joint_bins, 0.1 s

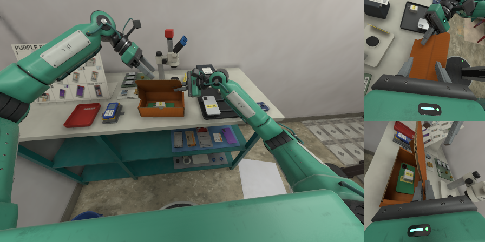R joints 52 31 -40 104 -103 57 -64, 660 -36 124, 39 82 -41, 73 0 68, 8. L joints 93 33 -73 81 -64 79 -39, 660 70 210, -3 -64 -77, -100 0 4, 60. Torso joints 494. Base. Camera 134 -8 463, 67 -7 -74, -10 -99 0

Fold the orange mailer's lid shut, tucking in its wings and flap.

128 128 128 128 128 128 128 11 130 120 125 123 128 132 133 139 128 128 128 128
